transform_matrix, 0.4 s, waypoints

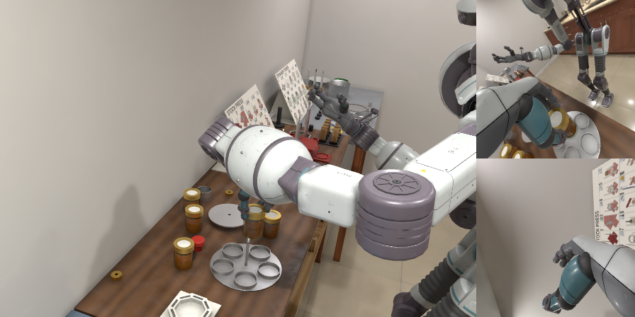R 496 -283 390, 24 66 71, 94 -35 1, 80, tips 21 7 153, 33 108 155, 9 108 155. L 563 319 229, 0 -1 -100, 44 90 -1, 49, tips 22 -22 153, 34 -91 154, 9 -91 154. Base. Camera 307 1305 862, 27 -86 -43, -94 -33 7
right matrix: -0.256 0.936 0.242 0.496 -0.659 -0.351 0.665 -0.283 0.707 0.011 0.707 0.390; gripper: 0.080; thumb: 0.021 0.007 0.153; index: 0.033 0.108 0.155; middle: 0.009 0.108 0.155
left matrix: -0.896 0.444 0.003 0.563 0.444 0.896 -0.011 0.319 -0.008 -0.009 -1.000 0.229; gripper: 0.049; thumb: 0.022 -0.022 0.153; index: 0.034 -0.091 0.154; middle: 0.009 -0.091 0.154
base: 0.000 0.000 0.000

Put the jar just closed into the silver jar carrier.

right matrix: -0.247 0.940 0.236 0.496 -0.659 -0.341 0.670 -0.283 0.710 0.009 0.704 0.390; index: 0.034 0.108 0.154; middle: 0.009 0.109 0.155
left matrix: -0.885 0.465 0.001 0.561 0.465 0.885 -0.002 0.345 -0.002 -0.002 -1.000 0.144; gripper: 0.034; thumb: 0.025 -0.058 0.144; index: 0.032 -0.074 0.151; middle: 0.009 -0.075 0.149
